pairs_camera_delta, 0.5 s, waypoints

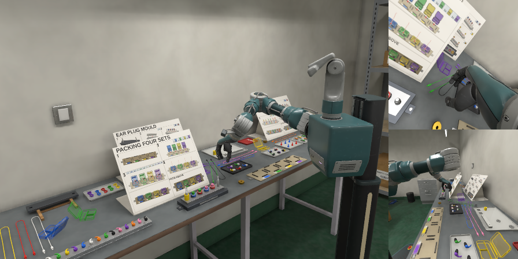R 151 145 1439, 0 96 28, -60 -22 77, 35, tips 15 22 124, 24 71 125, 6 71 125, -10 41 66, -21 39 59. Base. Camera 668, -5 -96 -27

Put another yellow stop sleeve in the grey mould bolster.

position x=+113 y=-43 z=+140 rotation rx=+0.2 ry=+0.1 rz=-0.3 grip=-1 thumb thumb_x=+0 thumb_y=-1 thumb_z=+0 index index_x=+0 index_y=+0 index_z=+0 middle middle_x=+0 middle_y=+0 middle_z=+0 ring ring_x=+0 ring_y=+0 ring_z=+0 little little_x=-1 little_y=+0 little_z=-1 | base forward=+0 left=+0 turn_left=+0.0
